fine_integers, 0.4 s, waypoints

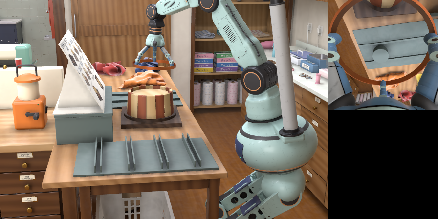R 398 -359 202, 5 2 -100, 86 -51 4, 142, tips 0 -97 136, 83 47 138, -83 48 137. Base. Camera 366 1737 633, -1 -95 -30, -100 1 0
39755,-35905,20188,27136,15558,816,14210,0,-9703,13623,8297,4742,13755,-8330,4791,13705,0,0,0

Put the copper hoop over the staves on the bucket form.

40487,-26056,20649,25153,18868,1434,14210,0,-11193,12542,10367,6143,11585,-10149,5899,12053,-8,19,0
